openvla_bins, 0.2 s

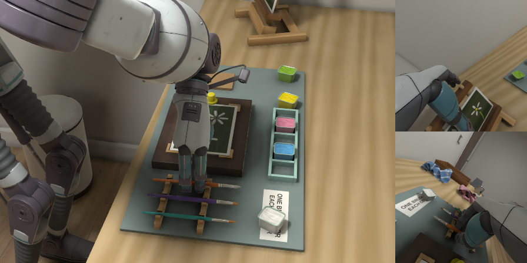R -7 97 1068, -4 87 49, -15 48 -86, 5, tips 22 43 153, 34 68 154, 9 69 154. L 237 -469 1474, 1 78 63, -96 -18 23, 119, tips 21 13 152, 30 -130 154, 6 -130 154. Camera 781, -1 -78 -63

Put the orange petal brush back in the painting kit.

128 128 128 128 128 128 14 128 127 128 128 129 129 128 129 129 128 128 128 128 128 128 255 128 128 128 128 128 128 128 128 128
